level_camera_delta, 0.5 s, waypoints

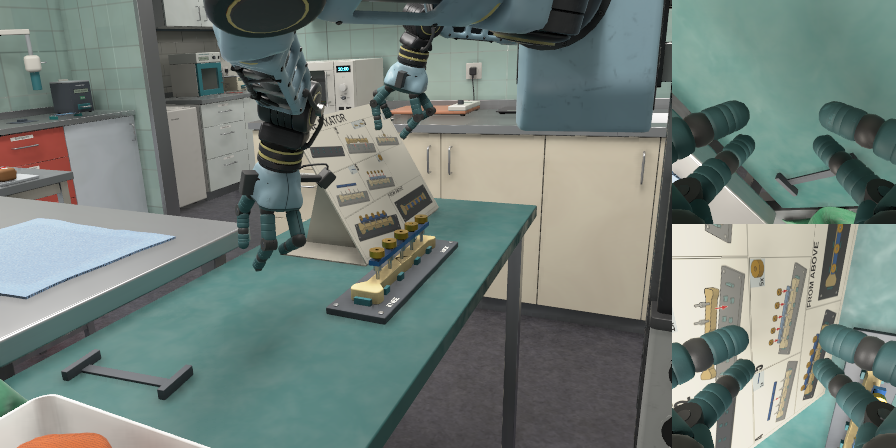R 116 159 1225, -25 95 18, 87 31 -39, 37, tips 19 -26 111, 19 26 111, -19 28 131, -19 -29 131. L -119 268 785, -26 95 16, 46 27 -84, 36, tips 19 26 110, 19 -26 110, -19 -28 131, -19 29 131. Base. Camera 1239, -2 29 96, 100 5 0

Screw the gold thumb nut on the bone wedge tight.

done
